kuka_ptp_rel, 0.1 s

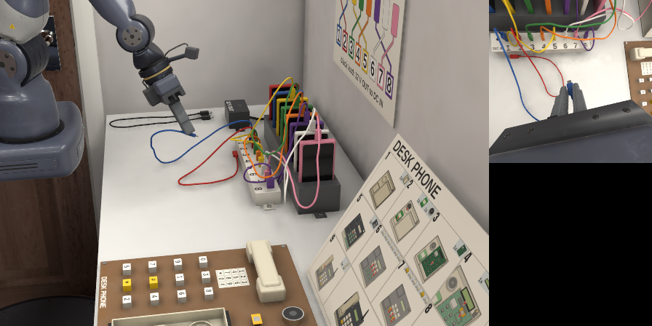R joints 20 21 123 -10 9 -23, 410 -135 949, 41 -18 -89, 15 -95 26, 11. Torso joints 532. Base. Camera 312 -1496 1535, 14 88 -44, 99 -17 -1

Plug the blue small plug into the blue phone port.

PTP_REL {A1 -2.60, A2 -0.20, A3 -1.71, A4 -1.98, A5 3.75, A6 -1.13}
GRIP(0.0)
